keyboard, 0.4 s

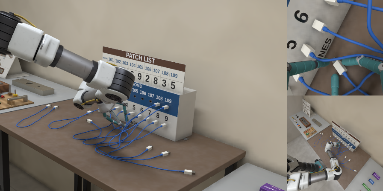R -51 621 1668, 50 71 49, -51 70 -50, 28, tips 0 -19 200, 18 11 199, -19 10 200. Base. Camera 646, 2 28 96, 100 -7 0

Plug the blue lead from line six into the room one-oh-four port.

> f6 x23 thumb 0 6 -2 index -6 -4 -2 middle 9 -6 -3
